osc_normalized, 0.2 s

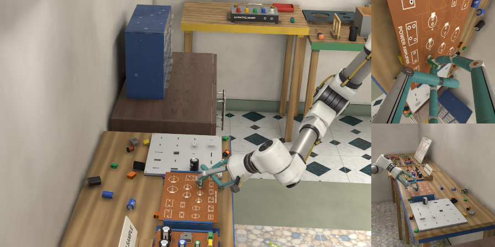R 564 -287 46, 56 -56 -61, 39 -48 79, 36, tips 0 46 164, 12 6 199, -11 7 199. Base. Camera 886 1218 1033, -15 -88 -45, -99 16 2

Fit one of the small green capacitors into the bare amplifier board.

[0.000, 0.000, -0.007, 0.000, 0.000, 0.000, 0.76, 0.000, 0.000, 0.000, 0.000, 0.000, 0.000, 0.000, 0.000, 0.000, 0.000, 0.000, 0.000]
